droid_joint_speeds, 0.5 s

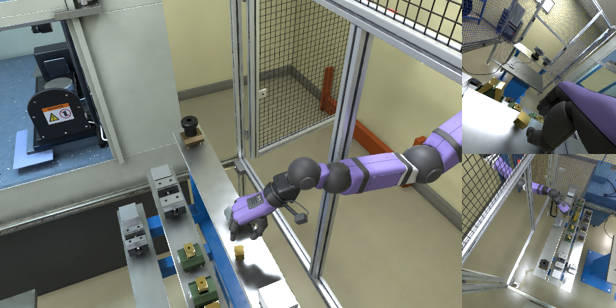R joints 3 47 60 14 -60 -6, 765 -71 236, 17 -4 -99, 96 -21 17, 19, tips 15 21 122, 15 74 123, 6 36 87, -9 31 78, -18 32 70. Torso joints 449. Base. Camera 963 460 1006, -24 -72 -65, -93 36 -5

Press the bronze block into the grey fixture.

[0.01, 0.04, -0.10, -0.03, 0.06, 0.03, 0.79, 0.000, 0.000, 0.000, 0.000, 0.000, 0.000, 0.000, 0.000, 0.000, 0.000, 0.000, 0.000, 0.000, 0.000, 0.000, 0.000, 0.000, 0.000, 0.000]
